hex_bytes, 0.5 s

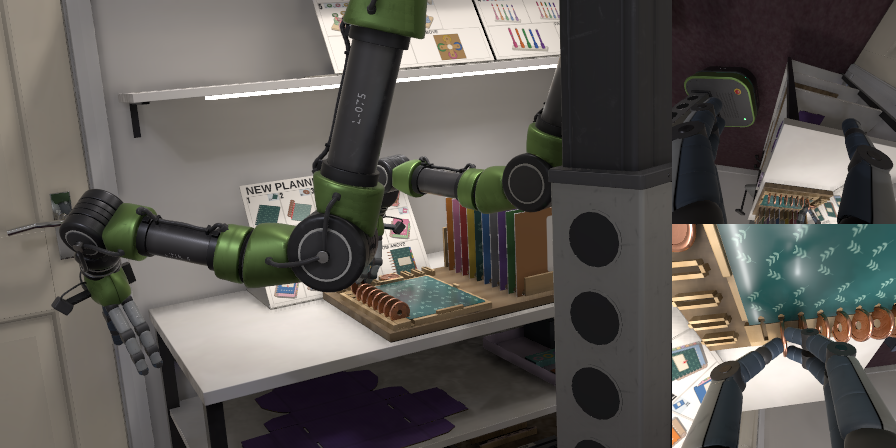R 20 440 1523, -20 96 -17, 43 -7 -90, 0, tips 0 -8 144, 12 8 146, -12 8 146. L -353 402 1087, 17 98 11, -56 0 83, 126, tips 0 75 145, 12 -74 147, -12 -74 147. Base. Camera 1295, -2 21 98, 100 8 0

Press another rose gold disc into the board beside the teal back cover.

8378088C2800800800FFF800800800800800800800800800800800800800800800000800800800800800800800800800800800800
